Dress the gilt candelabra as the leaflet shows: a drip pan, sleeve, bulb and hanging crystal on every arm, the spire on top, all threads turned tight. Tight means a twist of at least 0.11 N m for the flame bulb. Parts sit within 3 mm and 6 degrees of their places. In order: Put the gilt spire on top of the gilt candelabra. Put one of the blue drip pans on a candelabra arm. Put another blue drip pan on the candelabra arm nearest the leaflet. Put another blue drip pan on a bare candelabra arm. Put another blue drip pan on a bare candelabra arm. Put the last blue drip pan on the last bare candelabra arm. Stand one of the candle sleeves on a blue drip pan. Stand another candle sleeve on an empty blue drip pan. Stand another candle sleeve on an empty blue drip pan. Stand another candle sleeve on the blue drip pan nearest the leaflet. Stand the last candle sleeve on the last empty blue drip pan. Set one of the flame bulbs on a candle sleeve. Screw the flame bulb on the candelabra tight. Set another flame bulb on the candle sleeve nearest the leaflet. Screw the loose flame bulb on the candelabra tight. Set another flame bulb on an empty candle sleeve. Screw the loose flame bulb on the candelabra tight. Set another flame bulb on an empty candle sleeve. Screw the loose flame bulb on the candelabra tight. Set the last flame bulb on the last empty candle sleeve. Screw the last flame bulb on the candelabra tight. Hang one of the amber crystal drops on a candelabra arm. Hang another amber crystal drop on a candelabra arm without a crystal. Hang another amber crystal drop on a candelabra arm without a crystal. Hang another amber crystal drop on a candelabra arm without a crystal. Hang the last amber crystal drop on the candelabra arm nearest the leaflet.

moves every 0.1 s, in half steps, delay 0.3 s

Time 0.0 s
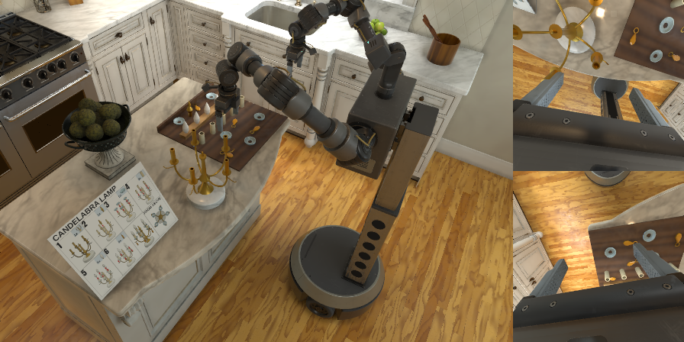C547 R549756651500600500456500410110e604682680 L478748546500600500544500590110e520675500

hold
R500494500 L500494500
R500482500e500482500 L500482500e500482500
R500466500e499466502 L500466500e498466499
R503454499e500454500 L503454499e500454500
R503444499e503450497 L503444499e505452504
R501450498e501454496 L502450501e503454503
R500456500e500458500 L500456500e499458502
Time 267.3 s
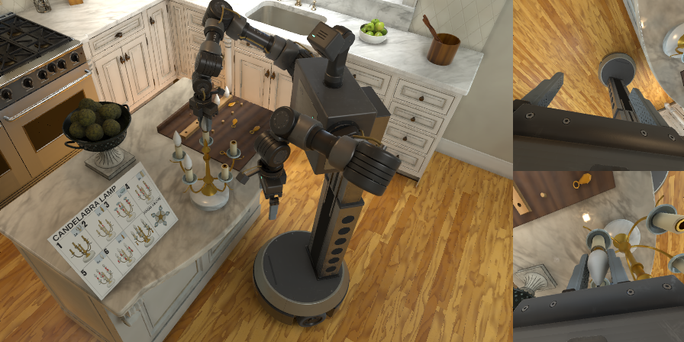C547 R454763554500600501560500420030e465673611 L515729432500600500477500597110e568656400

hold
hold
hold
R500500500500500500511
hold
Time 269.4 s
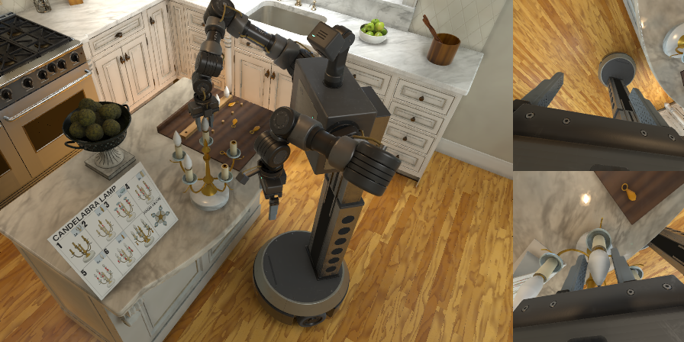C547 R454763554500600500567500574041e467668609 L515729432500600500477500597110e568655399

R499500502499388502500
R499500502500388500500
R500500500500388500500e508486494
R500500500500388500500
R502498501500388500500
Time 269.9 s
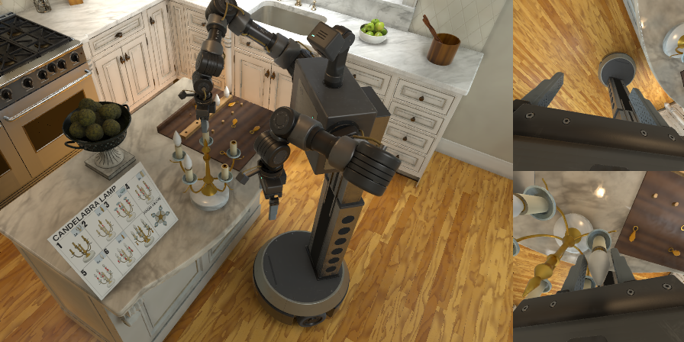C547 R454763554500600500480500598041e469665608 L515729432500600500477500597110e568655399

R502500501500386500500e499504502
R500500500500388500500
R500500500500386500500
R500498500500388500500e501496496
R500500500500388500500e495506502
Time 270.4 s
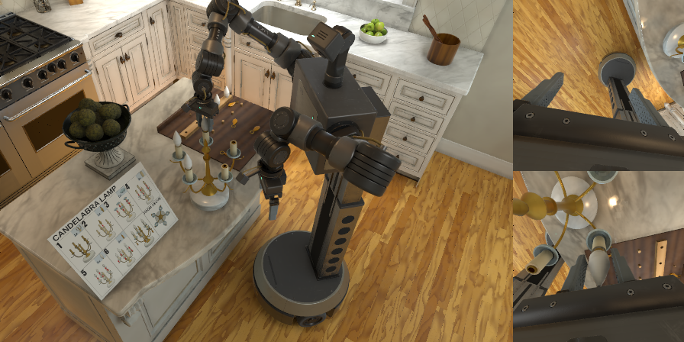C547 R454763554500600499403500523041e470663607 L515729432500600500477500597110e568656400

R500500500500388500500
R500500500500388500500
R500500500500386500500e501500498
R499500502500386500500
R499500502500398500500
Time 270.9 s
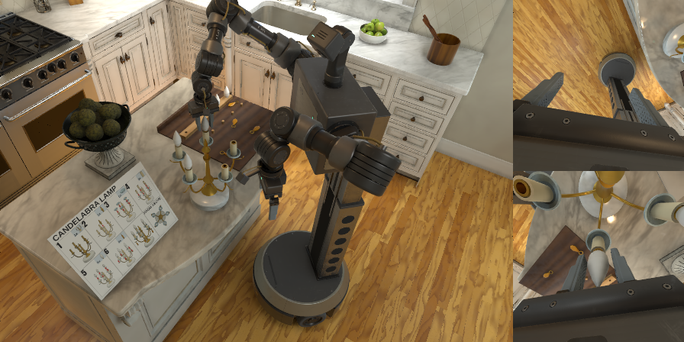C547 R454763553501600500430500428041e470663607 L515729432500600500477500597110e568655399

R500498500502416501500
R502498501502442501500
R502500501500474500500
hold
R500500500500500500500
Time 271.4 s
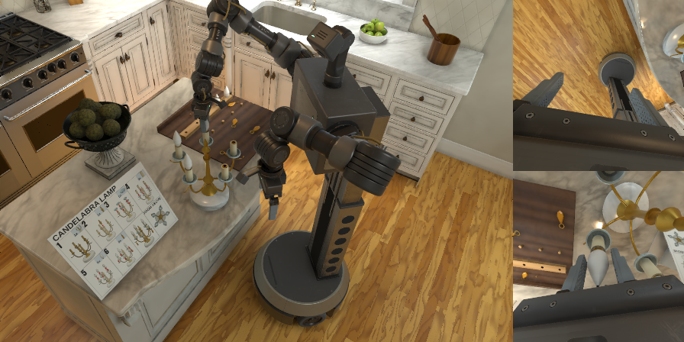C547 R454763554500600501498501400041e471662606 L515729432500600500477500597110e568656400

hold
R500500500500500500484
hold
hold
hold
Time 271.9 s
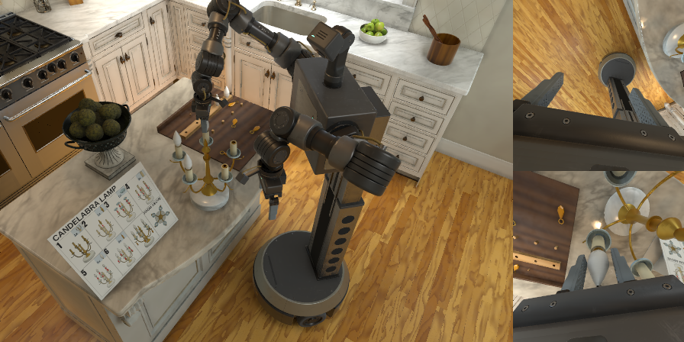C547 R454763554500600500498500400041e471662606 L515729432500600500477500597110e568656400

hold
hold
R500500500500504500500
R500500500500528500500
R500500500500556500500
R500500500500584500500
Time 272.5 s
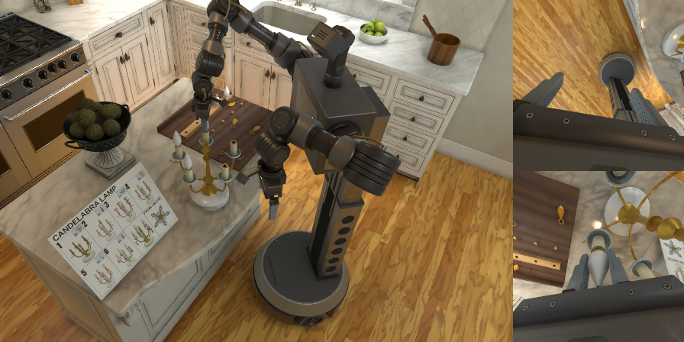C547 R454763554500600501497501400030e471662606 L515729432500600500477500597110e568656400

R500500500500602500500
R500500500500610500500
R500500500500614500500
R500500500500614500500e493512508
R500500500500612500500
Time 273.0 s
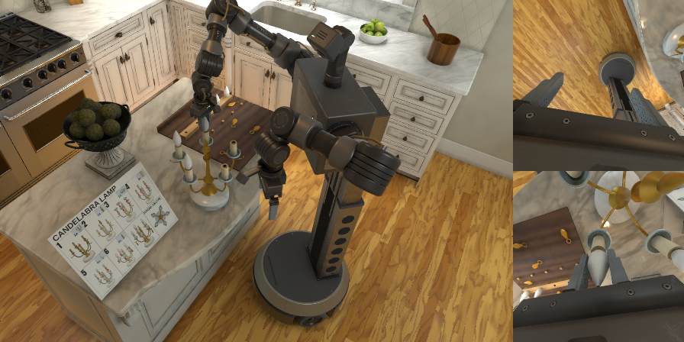C547 R454763554501600500429501430030e469665608 L515729432500600500477500597110e568656400

R500500500499612502500
R500500500499614502500
R500500500500612500500e496510505
R500500500500614500500
R500500500499614502500
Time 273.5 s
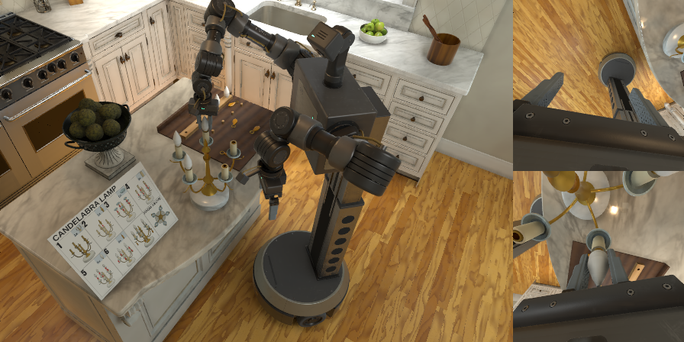C547 R454763554500600500403500525030e467669610 L515729432500600500477500597110e568656400

R500500500500614500500
R500500500500612500500e496508501
R500500500500614500500
R500500500500612500500
R500500500500612500500
